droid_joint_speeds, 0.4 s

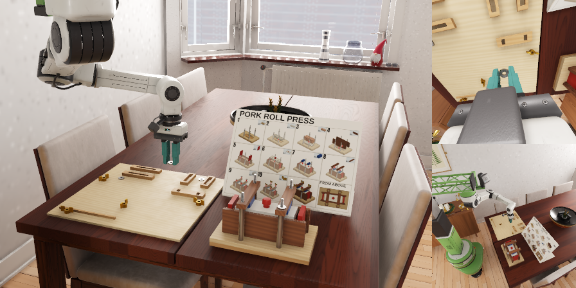R joints -70 72 107 104 -68 -79 -55, 715 91 144, 0 0 -100, 28 -96 0, 21. Torso joints 520. Base. Camera -343 -820 694, 77 54 -33, 58 -82 2

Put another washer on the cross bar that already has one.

[0.53, -0.08, -0.21, 0.07, 0.03, -0.24, -0.53, 1.00, 0.003, 0.000, 0.000, 0.000]
